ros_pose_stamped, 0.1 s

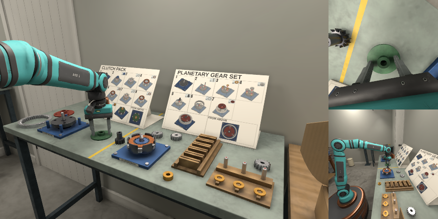R 698 236 19, 0 0 -100, -63 78 0, 58. Camera 104 -405 406, 83 45 -32, 47 -88 -1
pose: {position: {x: 0.6984, y: 0.2360, z: 0.0193}, orientation: {x: 0.331, y: -0.943, z: 0.002, w: 0.001}}
gripper: {position: 0.0579}

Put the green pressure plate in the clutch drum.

pose: {position: {x: 0.6983, y: 0.2361, z: 0.0189}, orientation: {x: 0.331, y: -0.943, z: -0.002, w: 0.002}}
gripper: {position: 0.0219}
